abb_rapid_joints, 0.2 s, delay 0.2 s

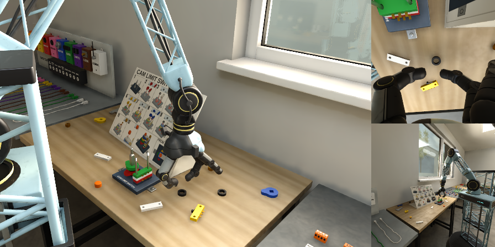R joints 70 32 -14 128 20 22 -23, 133 -491 54, 0 1 -100, 23 -97 0, 29, tips 0 -28 158, 30 125 157, 0 25 160, -30 124 157. Torso joints 550. Camera -610 -166 636, 83 -37 -43, -39 -92 3
MoveAbsJ [69.5,31.6,-13.9,128.3,19.6,22.3,-22.9], vmax, fine, tool0;
g_MoveTo 29.3;
Set_thumb [0.0,-27.5,157.6];
Set_index [30.3,124.9,156.8];
Set_middle [0.0,25.1,160.0];
Set_ring [-30.3,124.4,157.2];
Set_torso [550.0];

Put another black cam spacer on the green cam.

MoveAbsJ [68.0,33.2,-14.8,127.0,21.6,22.4,-18.8], vmax, fine, tool0;
Set_index [30.3,124.6,157.5];
Set_middle [0.0,25.2,159.9];
Set_ring [-30.3,124.4,157.3];
